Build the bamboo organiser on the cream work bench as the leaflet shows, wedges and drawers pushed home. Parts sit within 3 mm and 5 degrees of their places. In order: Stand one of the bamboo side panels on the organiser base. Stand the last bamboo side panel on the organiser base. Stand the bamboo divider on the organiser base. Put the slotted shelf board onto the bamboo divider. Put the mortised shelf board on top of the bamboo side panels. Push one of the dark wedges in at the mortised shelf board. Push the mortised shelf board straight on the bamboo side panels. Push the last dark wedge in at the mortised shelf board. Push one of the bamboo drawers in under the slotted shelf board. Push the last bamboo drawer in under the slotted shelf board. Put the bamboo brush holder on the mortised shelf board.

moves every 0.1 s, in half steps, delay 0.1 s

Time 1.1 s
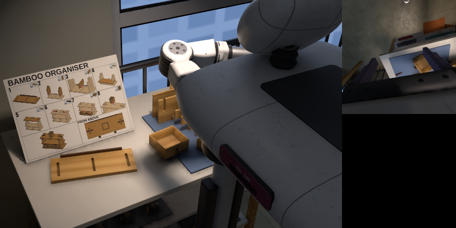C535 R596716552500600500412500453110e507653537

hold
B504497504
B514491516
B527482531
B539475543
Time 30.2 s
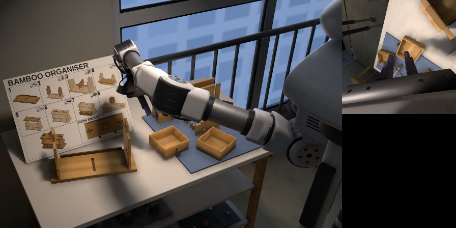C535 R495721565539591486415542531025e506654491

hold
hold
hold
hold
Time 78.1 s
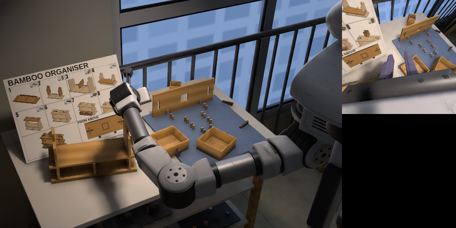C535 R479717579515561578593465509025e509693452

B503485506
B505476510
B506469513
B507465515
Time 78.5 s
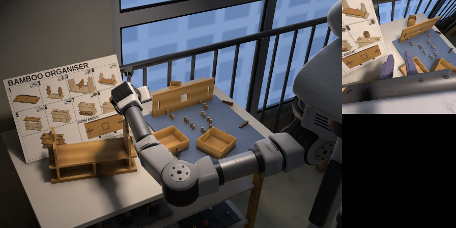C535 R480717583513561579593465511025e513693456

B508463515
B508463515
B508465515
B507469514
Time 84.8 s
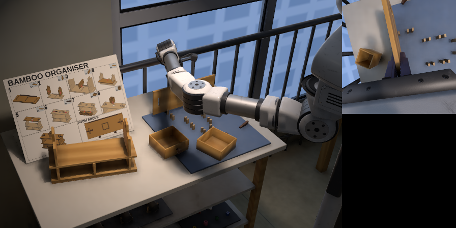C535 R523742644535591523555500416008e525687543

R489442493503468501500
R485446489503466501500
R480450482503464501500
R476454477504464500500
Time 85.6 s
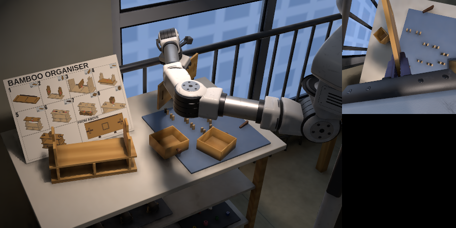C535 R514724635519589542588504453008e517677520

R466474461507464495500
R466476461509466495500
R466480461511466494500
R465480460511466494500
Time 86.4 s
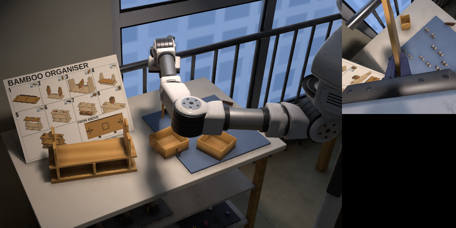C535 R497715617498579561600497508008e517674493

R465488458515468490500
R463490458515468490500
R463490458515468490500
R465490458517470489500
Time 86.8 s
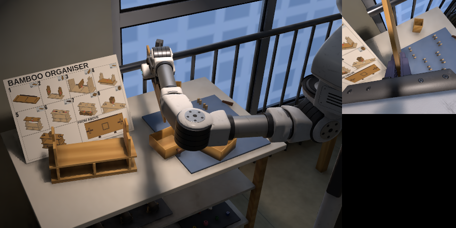C535 R489713608488572568594486531008e519675481

R465492458517470489500
R462494457517470489500
R464494456519472488500
R464494456520472486500
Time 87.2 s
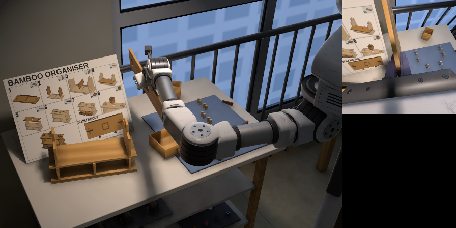C535 R482712600480565573585475546008e523679470

R464494456520472486500
R462496457521472488500
R465496458523474487500
R465496458525476486500
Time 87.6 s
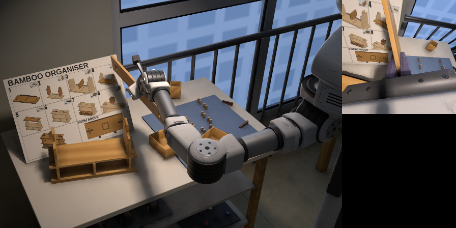C535 R473711589469554578569455557008e527685461

R464498456525476486500
R464500456524476484500
R464498456524478484500
R464498456527478486500
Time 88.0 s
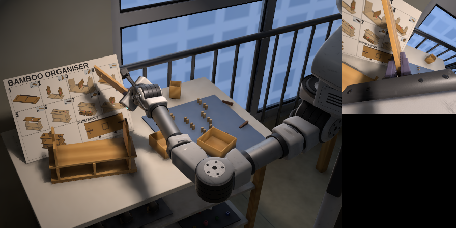C535 R465711580461543581552438558008e533694455

R464500456527478486500
R463502454527480486500
R463502454529482485500
R464504456529482485500e525540488
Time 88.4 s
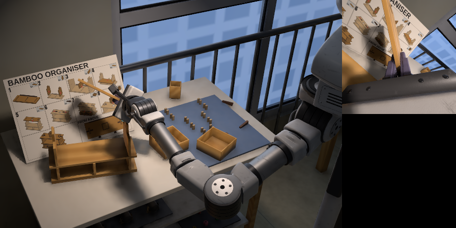C535 R458711571454533583537423551008e539704451

R464504456529482485500e524538491
R467506457530484484500e524542495
R466508455531484486500
R464508456531486486500
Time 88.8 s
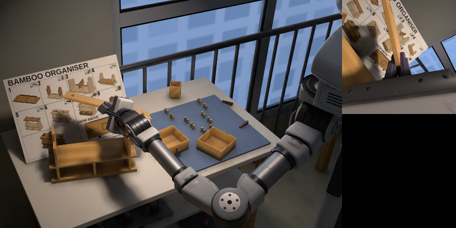C535 R450712562447520582522409536008e544713449

R464510456530486484500
R467512457530488484500
R470516460533488485500
R471522464534490487500
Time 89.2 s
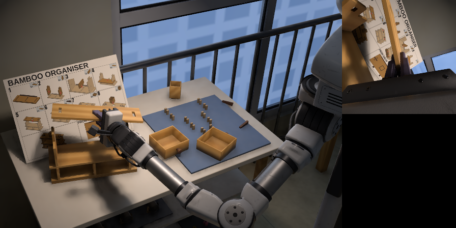C535 R441716552440506580506401512008e549724452

R478524470528492489500
R483524479522494490500
R491514488513496495500
hold
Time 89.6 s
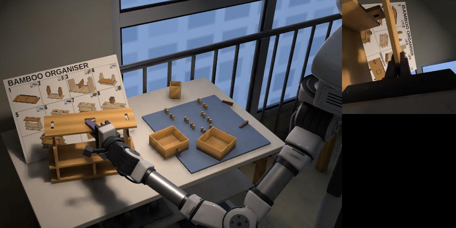C535 R438720548438499578500400499008e553735458

hold
hold
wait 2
R501496502
hold
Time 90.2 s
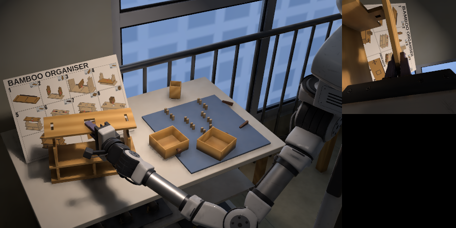C535 R438719548437499578500400499008e553735458

R500498500
hold
hold
R500504500
R500508500
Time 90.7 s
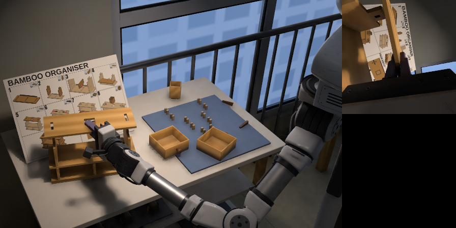C535 R438720548438499578500400499008e553735458

R501510502
R500508500499500498500
R500508500
R499508498
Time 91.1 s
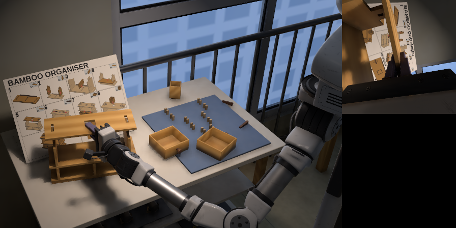C535 R438722548438500578499400500008e554735459

R500506500
hold
hold
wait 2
R500510500
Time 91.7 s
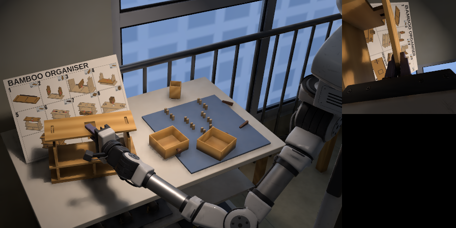C535 R438723548438500578499400500008e554736459

R500522500
R501528502
R502528499
R500522500
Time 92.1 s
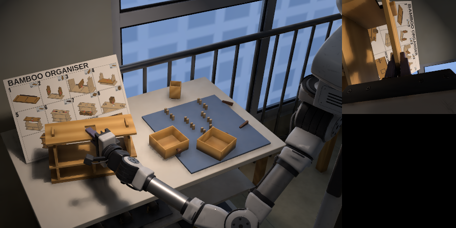C535 R438728548438500578499400500008e556740462

R500514500
R500508500
hold
hold
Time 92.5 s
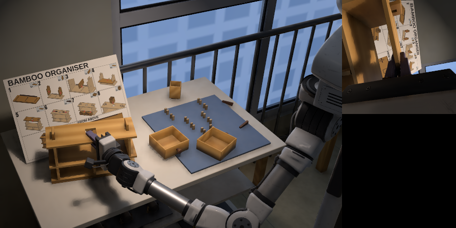C535 R438730548438499578500400499008e556741463

R500504500500500500514
hold
hold
hold
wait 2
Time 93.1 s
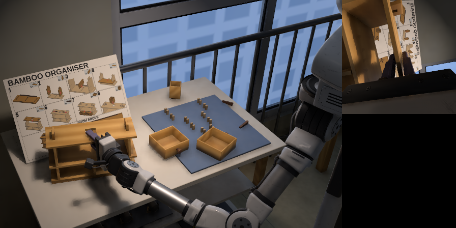C535 R438730548438500578500400499022e556741463

R502498499
R509498490
R519496478
R531496463
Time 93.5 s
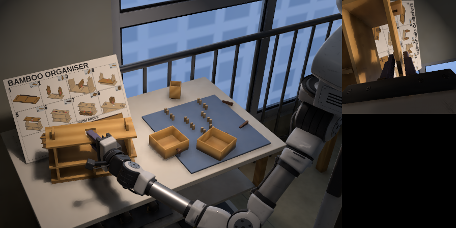C535 R440730545438500578500400499022e559742461

R540498453
R537500456
R527500469
R513500484
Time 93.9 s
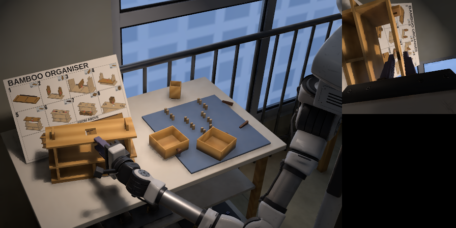C535 R448730536437500578500400499022e567744457

R504500494
hold
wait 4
R500502500
hold
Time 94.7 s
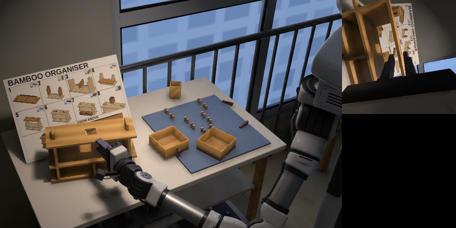C535 R448730536438500578500400499022e568744457

hold
hold
R516500492491502504508
R535500485479504508500
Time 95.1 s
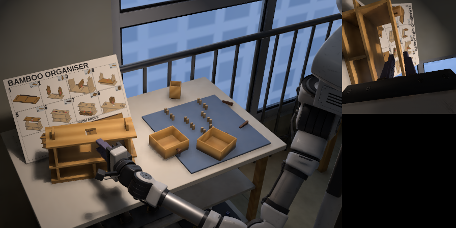C535 R449730535438501579501400502022e569744455

R548498486472506511500
R558498495469508514500e530482461
R562498506467510515500e529482463
R562498517467512515500
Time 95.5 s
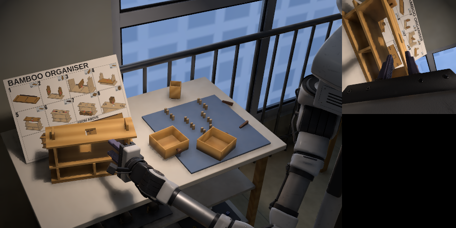C535 R461730534441513580512404524030e575740447

R562496522467514515500
R561496526469514514500
R560498529469514514500
R559498531469516514500
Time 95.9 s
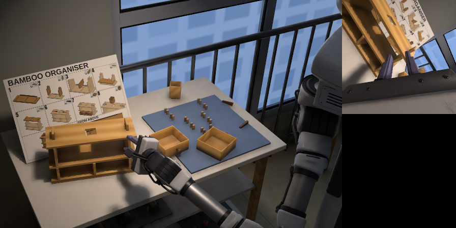C535 R476729540448527581527416546030e578734439

R557498532469516514500
R558498534471518513500
R556498534471518515500
R556498534471520515500
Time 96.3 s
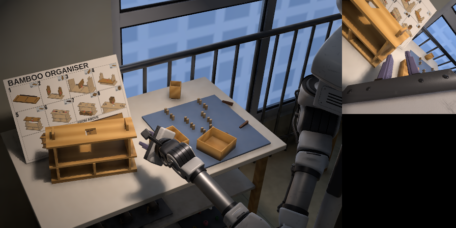C535 R487729546453538580541429558030e576727435

R557498536471520513500
R555498537473522512500
R553500538473522514500
R553500538473522514500
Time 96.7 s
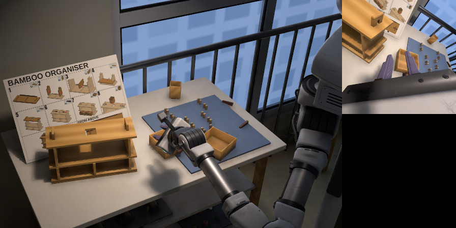C535 R500729553461550577558448563030e570720433

R555500539475524514500
R555500539475526512500
R553502538476526511500
R553502538477526513500
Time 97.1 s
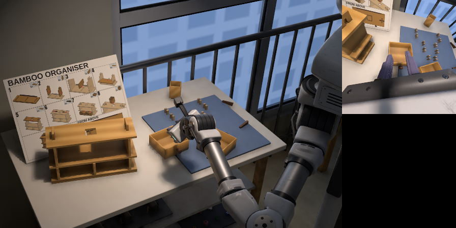C535 R513729562470562573575468558030e560711435

R553502540477526513500
R553502540478528510500
R552502540478530510500
R551504538478530510500
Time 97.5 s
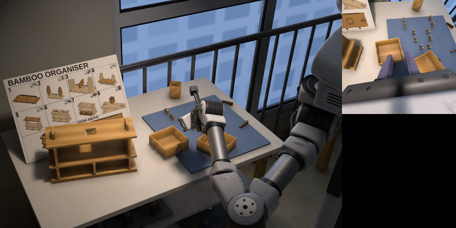C535 R523729570478570568587482546030e547703441

R553504540480530510500
R553504540482530509500
R552504540482530509500
R552506540482532509500
